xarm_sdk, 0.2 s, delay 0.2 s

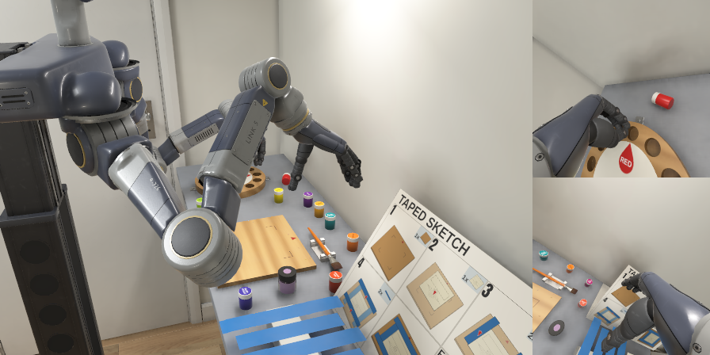R 474 -256 304, 0 0 -100, 100 -1 0, 96, tips 15 -12 123, 21 106 124, 4 106 125, -13 107 122, -28 104 102. L 490 425 73, 0 1 -100, -72 -69 -1, 0, tips 15 -43 124, 24 -52 125, 7 -52 125, -10 -41 60, -21 -40 55. Base. Camera 188 -998 673, 21 89 -41, 97 -24 -2
right.set_servo_cartesian([474.0, -255.9, 303.9, -180.0, 0.0, 89.5])
right.set_gripper_position(850)
right.move_thumb(15.0, -12.1, 123.1)
right.move_index(21.1, 105.7, 124.2)
right.move_middle(4.0, 106.3, 125.3)
right.move_ring(-12.5, 106.7, 121.6)
right.move_little(-28.2, 104.4, 102.2)
left.set_servo_cartesian([490.2, 424.9, 73.2, -179.6, 0.1, -46.4])
left.set_gripper_position(0)
left.move_thumb(15.0, -43.2, 123.9)
left.move_index(24.0, -51.6, 125.3)
left.move_middle(6.5, -51.8, 125.1)
left.move_ring(-9.8, -41.4, 60.2)
left.move_little(-21.4, -40.3, 55.0)
base.move(0.0, 0.0, 0.0)

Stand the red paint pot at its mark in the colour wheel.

right.set_servo_cartesian([474.1, -256.0, 303.9, -180.0, -0.1, 89.5])
left.set_servo_cartesian([500.3, 420.4, 86.7, -179.7, -3.2, -53.5])
left.set_gripper_position(109)
left.move_thumb(15.0, -30.2, 124.9)
left.move_index(26.0, -63.6, 126.3)
left.move_middle(6.5, -64.8, 126.1)
left.move_ring(-9.8, -40.4, 63.2)
left.move_little(-21.4, -40.3, 57.0)
base.move(0.0, 0.1, 0.0)
